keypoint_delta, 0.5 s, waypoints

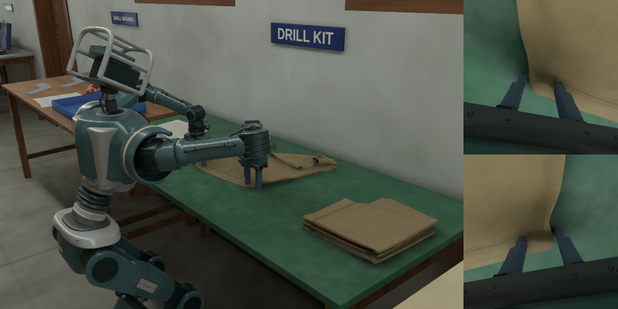R 52 705 1575, -1 100 0, 64 0 -77, 47. L -161 705 1804, 1 100 -1, 78 -1 -63, 46. Base. Camera 1519, -1 35 94, 100 4 0

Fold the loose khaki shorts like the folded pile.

R500503500506501491495500505 L500503501492501505503499497 B500500500
